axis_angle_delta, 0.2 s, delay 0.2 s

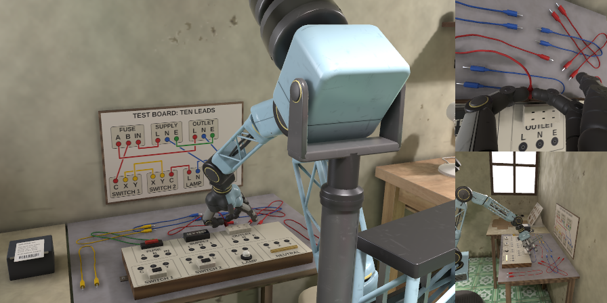R 712 -81 882, 41 -30 -86, -19 -95 24, 4, tips 0 -16 158, 30 95 176, 0 11 161, -30 95 176. Camera -469 645 1519, 82 -51 -27, -53 -85 0

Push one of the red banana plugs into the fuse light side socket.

position: -0.6 0.3 0.5; rotation: 0.19 0.95 -0.24 14.7; gripper: 0.0; thumb: 0.0 0.4 -0.2; index: 0.0 0.3 -0.2; middle: 0.0 -0.6 -0.3; ring: 0.0 0.3 -0.2
